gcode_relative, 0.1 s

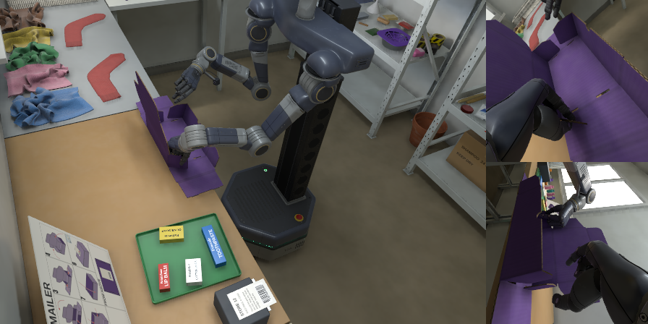R 467 -147 115, 82 8 -57, 20 89 40, 38, tips 15 10 124, 15 83 125, 7 44 74, -10 40 66, -21 39 60. L 541 113 44, 5 0 -100, -9 100 0, 0, tips 7 -35 123, 19 -40 122, 6 -45 63, -10 -43 56, -22 -42 51. Base. Camera 883 1059 1087, -38 -59 -72, -89 45 10

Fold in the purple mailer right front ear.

T1 G91 G1 X0.0 Y-0.7 Z-0.1 A-0.6 B-1.2 C1.1 S38.4
T2 G91 G1 X-0.3 Y-0.1 Z0.9
